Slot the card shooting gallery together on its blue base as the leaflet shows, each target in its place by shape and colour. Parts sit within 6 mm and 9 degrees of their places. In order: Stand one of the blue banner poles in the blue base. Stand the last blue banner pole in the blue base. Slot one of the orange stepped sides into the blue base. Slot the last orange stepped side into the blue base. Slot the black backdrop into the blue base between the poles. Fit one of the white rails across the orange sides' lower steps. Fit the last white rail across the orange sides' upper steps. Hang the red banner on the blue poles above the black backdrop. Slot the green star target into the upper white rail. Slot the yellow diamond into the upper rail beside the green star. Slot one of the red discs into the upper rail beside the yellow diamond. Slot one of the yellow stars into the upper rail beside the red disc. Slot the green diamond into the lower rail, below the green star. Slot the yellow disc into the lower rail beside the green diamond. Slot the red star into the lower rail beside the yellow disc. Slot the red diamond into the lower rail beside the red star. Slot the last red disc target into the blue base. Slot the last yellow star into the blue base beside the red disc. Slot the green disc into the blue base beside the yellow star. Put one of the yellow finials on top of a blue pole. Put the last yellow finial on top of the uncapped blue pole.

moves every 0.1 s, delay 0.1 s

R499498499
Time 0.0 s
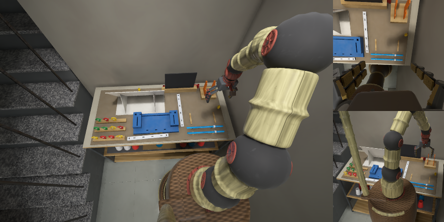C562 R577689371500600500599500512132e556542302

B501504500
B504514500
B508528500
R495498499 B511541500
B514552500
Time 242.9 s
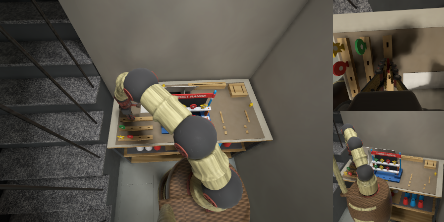C562 R434742369500600500498500600006e479590319

R501492500
R502485499
R502472499
R505463498
R511455496
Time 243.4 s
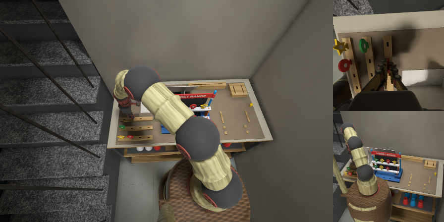C562 R435733368500600500498500600005e482583317

R521454493
R533461490
R543470487
R550481483
R553487483
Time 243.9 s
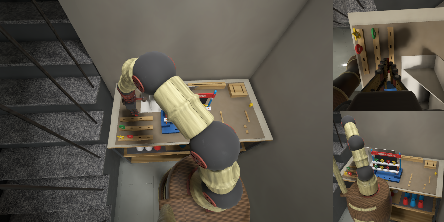C562 R451716364499600500498500600005e494565310

R555491482
R555491483
R554490483
R554491483
R554491483
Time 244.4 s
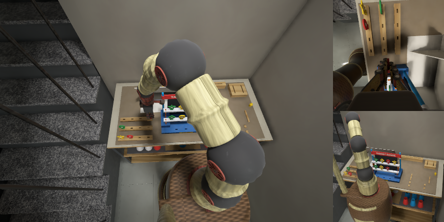C562 R477712355499600500498500600005e508555304

R555491483
R555490483
R555491483
R555491485
R555491489
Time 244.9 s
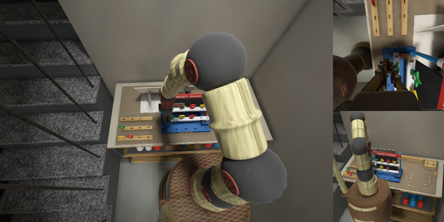C562 R504708347499600500498500600005e523547298

R556491493
R557491497
R557490503
R556490509500500499500
R555491514
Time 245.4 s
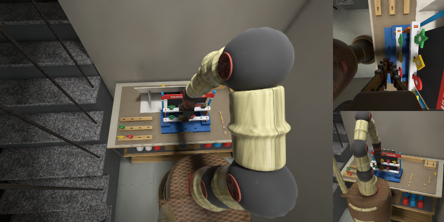C562 R531703346499600500498500600005e537543294

R554492518
R550493522
R545496524
R536506521
R527516516
